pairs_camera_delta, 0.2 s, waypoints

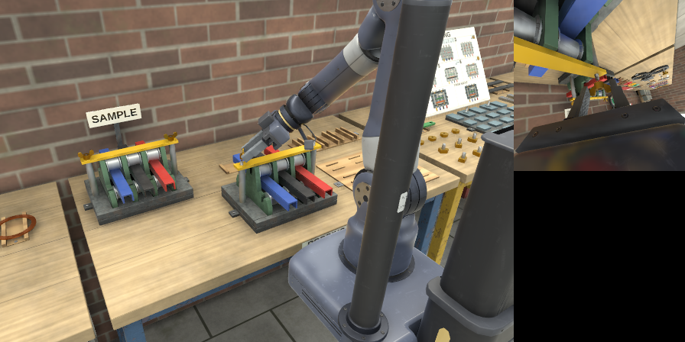R -25 -48 995, -74 58 32, 1 50 -87, 39. Base. Camera 633, 0 -87 -50

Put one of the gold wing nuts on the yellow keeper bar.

position x=-3 y=+4 z=+2 rotation rx=-0.4 ry=-0.1 rz=+0.1 grip=-39 | base forward=+0 left=+0 turn_left=+0.0
